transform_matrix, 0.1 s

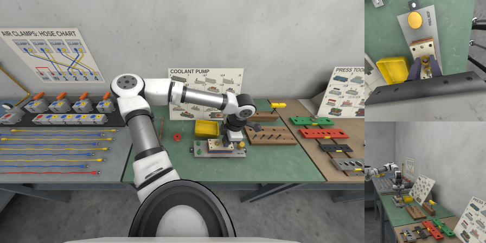R 554 -203 83, 0 0 -100, -100 0 0, 23. Base. Head 0 49. Camera 248 0 577, 66 0 -75, 0 -100 0
matrix: -0.005 -1.000 0.002 0.554 -1.000 0.005 -0.002 -0.203 0.002 -0.002 -1.000 0.083; gripper: 0.023
base: 0.000 0.000 0.000
head: 0.001 0.850

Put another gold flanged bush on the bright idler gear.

matrix: -0.005 -1.000 0.001 0.554 -1.000 0.005 -0.002 -0.203 0.002 -0.001 -1.000 0.079; gripper: 0.000
